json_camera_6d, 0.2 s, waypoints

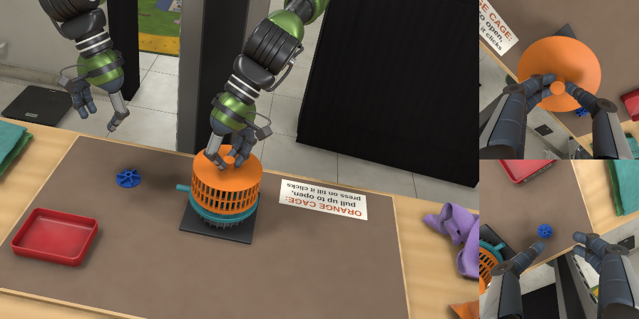R -273 -83 889, -23 68 70, -83 -51 23, 42, tips 0 -30 146, 12 29 146, -12 29 146. L -22 2 884, -9 74 67, -75 39 -53, 13, tips 0 15 145, 12 -13 146, -12 -15 147. Base. Camera 740, 12 -75 -65
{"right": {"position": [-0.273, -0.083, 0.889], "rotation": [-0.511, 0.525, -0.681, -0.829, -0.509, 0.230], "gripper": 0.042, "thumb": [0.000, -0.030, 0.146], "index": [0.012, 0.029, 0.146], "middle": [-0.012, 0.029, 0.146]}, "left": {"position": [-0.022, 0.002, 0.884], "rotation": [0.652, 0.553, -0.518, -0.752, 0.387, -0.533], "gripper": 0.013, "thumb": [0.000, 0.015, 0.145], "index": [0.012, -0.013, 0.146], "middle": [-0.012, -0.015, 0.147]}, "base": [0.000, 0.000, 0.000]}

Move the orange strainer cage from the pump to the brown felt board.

{"right": {"position": [-0.273, -0.083, 0.889], "rotation": [-0.511, 0.524, -0.681, -0.829, -0.510, 0.230], "gripper": 0.042, "thumb": [0.000, -0.031, 0.146], "index": [0.012, 0.029, 0.146], "middle": [-0.012, 0.029, 0.146]}, "left": {"position": [-0.022, 0.000, 0.882], "rotation": [0.652, 0.553, -0.518, -0.752, 0.388, -0.533], "gripper": 0.000, "thumb": [0.000, -0.015, 0.128], "index": [0.012, 0.008, 0.135], "middle": [-0.012, 0.010, 0.135]}, "base": [0.000, 0.000, 0.000]}
